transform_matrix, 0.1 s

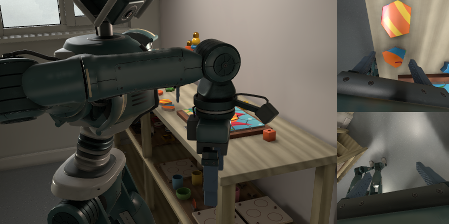R 357 -394 260, 0 0 -100, 0 -100 0, 110. L 38 697 45, 0 0 -100, 97 25 0, 83. Base. Camera 411 -993 597, -20 92 -33, 98 20 -3
right matrix: 1.000 -0.001 0.000 0.357 -0.001 -1.000 0.000 -0.394 0.000 0.000 -1.000 0.260; gripper: 0.110
left matrix: -0.254 0.967 0.002 0.038 0.967 0.254 0.000 0.697 -0.001 0.002 -1.000 0.045; gripper: 0.083
base: 0.000 0.000 0.000

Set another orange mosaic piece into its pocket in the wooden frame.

left matrix: -0.255 0.967 0.002 0.038 0.967 0.255 0.000 0.697 0.000 0.002 -1.000 0.042; gripper: 0.071
